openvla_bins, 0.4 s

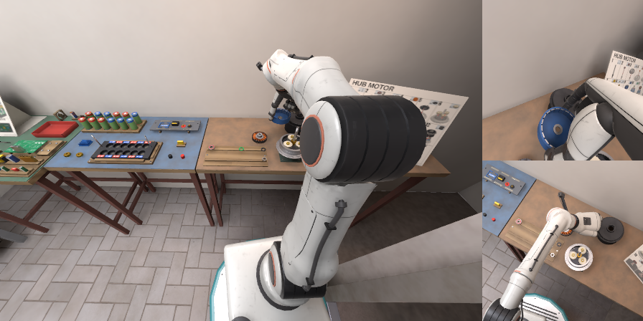R 196 -230 785, -11 51 86, 86 -39 34, 62, tips 21 8 177, 21 120 178, 9 64 90, -14 60 80, -31 59 73. Base. Head -9 49. Camera 1415, 0 -66 -75

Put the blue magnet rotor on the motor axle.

144 147 57 127 107 107 88 128 128 128 128 128 128 128 128 128 128 128 128 128 128 128 128 128 128 128 128
